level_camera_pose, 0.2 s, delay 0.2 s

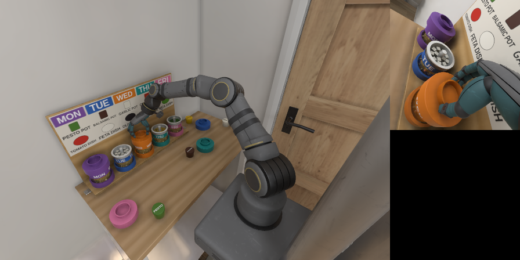R -256 480 650, -1 100 1, -96 -1 -26, 44, tips 12 11 104, 18 67 105, 3 69 105. Base. Camera 1486, -1 58 82, 100 2 0
R436620412499600501404499474044t500500500i500500500m500500500 B500500500

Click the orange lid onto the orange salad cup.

R436619412500600500404500473048t500497500i500503500m500503500
